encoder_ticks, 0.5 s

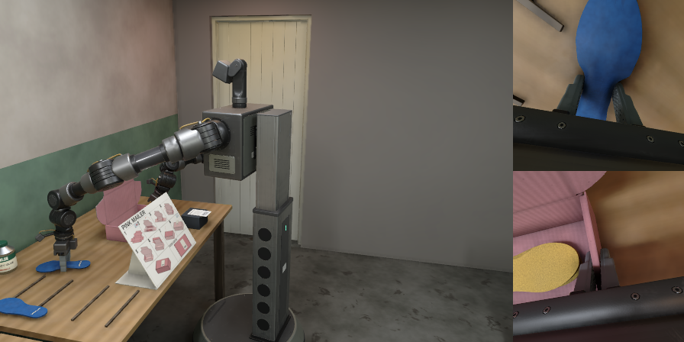R joints 56 9 -83 80 -55 -56 126, 573 -15 45, 50 8 -86, 16 -99 0, 8. L joints 68 41 -101 43 -57 4 128, 572 527 12, 6 4 -100, 54 -84 0, 42. Torso joints 744. Base. Camera -653 1495 816, 37 -89 -28, -92 -39 1
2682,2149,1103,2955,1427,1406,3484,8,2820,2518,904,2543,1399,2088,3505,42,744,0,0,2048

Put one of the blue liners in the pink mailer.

2683,2146,1106,2948,1420,1410,3485,0,2865,2571,930,2643,1341,2048,3532,39,744,0,0,2048
